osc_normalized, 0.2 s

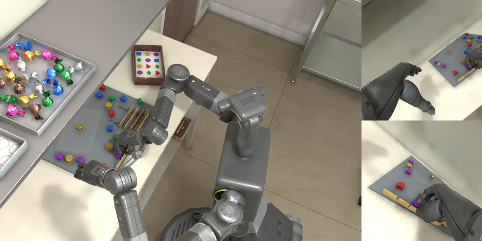R 487 -20 65, 8 -1 -100, 98 -17 8, 13, tips 15 33 124, 23 60 125, 6 61 125, -10 40 66, -21 39 60. L 495 240 267, 6 -18 -98, -94 33 -11, 96, tips 15 12 123, 21 -106 124, 4 -106 125, -13 -107 122, -28 -104 102. Base. Camera 217 907 1495, 5 -63 -77, -96 -24 13

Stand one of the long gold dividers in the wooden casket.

[0.019, 0.094, 0.004, -0.007, -0.001, -0.007, 0.74, 0.000, 0.000, 0.000, 0.000, 0.000, 0.000, 0.000, 0.000, 0.000, 0.000, 0.000, 0.000, 0.000, 0.000, 0.000, 0.000, 0.000, 0.000, 0.000, 0.000, 0.000, -1.00, 0.000, 0.000, 0.000, 0.000, 0.000, 0.000, 0.000, 0.000, 0.000, 0.000, 0.000, 0.000, 0.000, 0.000, 0.000, 0.000, 0.000, 0.000]
